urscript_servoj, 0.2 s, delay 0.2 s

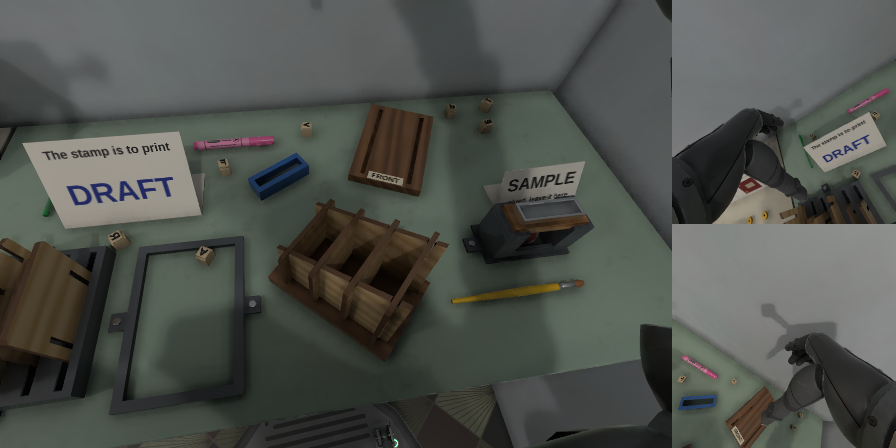R joints 125 18 -67 68 -108 103 -134, 584 -88 380, 0 0 -100, 100 0 0, 91, tips 15 -12 123, 19 105 124, 4 83 122, -13 89 122, -28 97 106. L joints 93 51 -34 108 69 -115 40, 486 294 281, 0 0 -100, -100 0 0, 96, tips 15 12 123, 21 -106 124, 4 -106 125, -13 -107 122, -28 -104 102. Torso joints 181. Base. Camera 150 -15 447, 51 -14 -85, -20 -98 4
servoj([2.1812, 0.3098, -1.1774, 1.1932, -1.8779, 1.8009, -2.3324]) # right
rq_move(12) # right
set_thumb([0.015, -0.012, 0.123]) # right
set_index([0.019, 0.105, 0.124]) # right
set_middle([0.004, 0.083, 0.122]) # right
set_ring([-0.013, 0.089, 0.122]) # right
set_little([-0.028, 0.097, 0.106]) # right
servoj([1.6250, 0.8859, -0.5915, 1.8874, 1.2127, -2.0115, 0.6918]) # left
rq_move(0) # left
set_thumb([0.015, 0.012, 0.123]) # left
set_index([0.021, -0.106, 0.124]) # left
set_middle([0.004, -0.106, 0.125]) # left
set_ring([-0.013, -0.107, 0.122]) # left
set_little([-0.028, -0.104, 0.102]) # left
set_torso([0.181])
set_base([0.000, 0.000, 0.0000])

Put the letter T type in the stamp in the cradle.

servoj([2.1809, 0.3115, -1.1771, 1.1951, -1.8777, 1.8008, -2.3324]) # right
rq_move(64) # right
set_index([0.016, 0.106, 0.124]) # right
set_middle([0.006, 0.043, 0.078]) # right
set_ring([-0.010, 0.039, 0.070]) # right
set_little([-0.022, 0.038, 0.062]) # right
